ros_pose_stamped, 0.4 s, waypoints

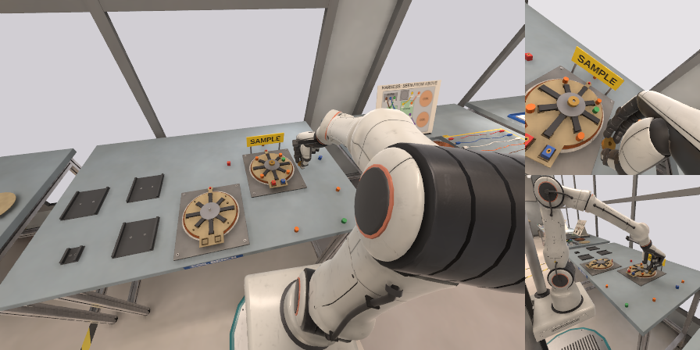R 570 -109 94, 0 0 -100, 100 1 0, 18, tips 21 47 176, 33 86 177, 8 87 178, -14 61 79, -31 59 72. Base. Head -8 47. Camera 20 146 630, 68 -10 -73, -14 -99 0
pose: {position: {x: 0.5700, y: -0.1090, z: 0.0938}, orientation: {x: 0.704, y: 0.710, z: -0.002, w: 0.001}}
gripper: {position: 0.0178}
thumb: {thumb_x: 0.0208, thumb_y: 0.0472, thumb_z: 0.1762}
index: {index_x: 0.0333, index_y: 0.0855, index_z: 0.1775}
middle: {middle_x: 0.0084, middle_y: 0.0870, middle_z: 0.1775}
ring: {ring_x: -0.0143, ring_y: 0.0609, ring_z: 0.0792}
little: {little_x: -0.0312, little_y: 0.0595, little_z: 0.0718}
base: {forward: 0.0000, left: 0.0000, turn_left: 0.000}
head: {pan: -0.140, tilt: 0.819}

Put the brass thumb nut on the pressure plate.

pose: {position: {x: 0.5695, y: -0.1105, z: 0.0939}, orientation: {x: 0.704, y: 0.710, z: -0.004, w: 0.002}}
gripper: {position: 0.0030}
thumb: {thumb_x: 0.0250, thumb_y: 0.0799, thumb_z: 0.1641}
index: {index_x: 0.0304, index_y: 0.0697, index_z: 0.1717}
middle: {middle_x: 0.0080, middle_y: 0.0713, middle_z: 0.1707}
ring: {ring_x: -0.0145, ring_y: 0.0613, ring_z: 0.0789}
little: {little_x: -0.0304, little_y: 0.0588, little_z: 0.0728}
base: {forward: -0.0061, left: -0.0816, turn_left: 0.213}
head: {pan: -0.138, tilt: 0.820}
